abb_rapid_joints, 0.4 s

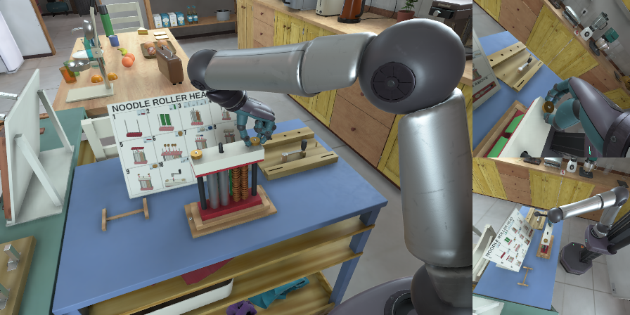R joints -30 28 -2 75 -33 93 115, 533 126 242, -1 -1 -100, 9 -100 1, 23, tips 12 27 124, 25 64 126, 5 65 125, -10 43 56, -22 42 51. Torso joints 606. Base. Camera -16 361 645, 75 -25 -61, -34 -94 -3
MoveAbsJ [-29.6,28.2,-2.3,75.1,-33.2,92.6,115.1], vmax, fine, tool0;
g_MoveTo 22.6;
Set_thumb [11.6,27.0,124.1];
Set_index [25.0,64.2,125.7];
Set_middle [5.3,64.9,125.4];
Set_ring [-10.0,43.0,55.9];
Set_little [-21.8,41.9,51.1];
Set_torso [605.7];
Set_base [0.0,0.0,0.0];

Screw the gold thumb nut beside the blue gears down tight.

MoveAbsJ [-23.7,14.1,2.9,94.1,-39.2,61.0,80.7], vmax, fine, tool0;
g_MoveTo 38.3;
Set_thumb [13.8,19.2,124.1];
Set_index [23.8,73.7,125.6];
Set_middle [6.3,72.9,125.4];
Set_ring [-9.9,41.3,61.4];
Set_little [-21.8,40.1,55.8];
Set_base [0.1,0.0,0.0];
